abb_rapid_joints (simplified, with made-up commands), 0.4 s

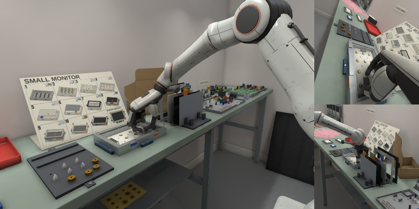R joints 18 33 84 24 71 -116, 700 -64 17, 2 2 -100, 55 83 3, 0, tips 23 51 154, 26 81 156, 9 63 92, -14 60 82, -31 58 74. Torso joints 405. Base. Camera 129 449 339, 66 -71 -25, -73 -68 -2
MoveAbsJ [18.4,32.6,83.7,24.4,70.8,-115.9], v10, fine, tool0;
g_MoveTo 0.0;
Set_thumb [23.4,50.7,153.7];
Set_index [26.3,80.7,155.9];
Set_middle [9.0,62.5,92.2];
Set_ring [-14.2,59.7,82.2];
Set_little [-31.0,58.0,74.5];
Set_torso [405.0];
Set_base [0.0,0.0,0.0];

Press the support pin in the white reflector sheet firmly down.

MoveAbsJ [18.4,32.1,82.7,23.2,72.2,-115.1], v40, fine, tool0;
Set_thumb [24.7,52.5,154.9];
Set_index [27.2,73.7,156.5];
Set_middle [9.1,62.1,105.3];
Set_ring [-14.2,57.5,94.3];
Set_little [-30.1,55.7,84.9];
Set_base [0.0,0.1,0.0];
